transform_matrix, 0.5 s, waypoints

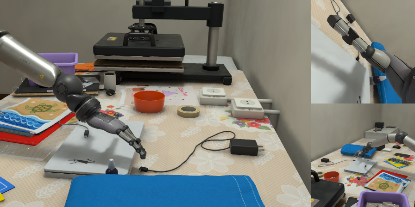R 380 -749 35, 6 -21 -98, 51 -84 21, 81, tips 102 1 26, 19 100 99, 3 103 102, -14 114 89. Camera 5 -1340 430, 59 72 -35, 78 -63 2
matrix: 0.860 0.506 0.060 0.380 0.507 -0.836 -0.209 -0.749 -0.055 0.210 -0.976 0.035; gripper: 0.081; thumb: 0.102 0.001 0.026; index: 0.019 0.100 0.099; middle: 0.003 0.103 0.102; ring: -0.014 0.114 0.089

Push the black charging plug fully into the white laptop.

matrix: 0.849 0.528 -0.006 0.383 0.510 -0.824 -0.246 -0.751 -0.134 0.206 -0.969 0.007; thumb: 0.102 0.001 0.027; index: 0.019 0.101 0.098; middle: 0.003 0.104 0.102; ring: -0.014 0.114 0.090
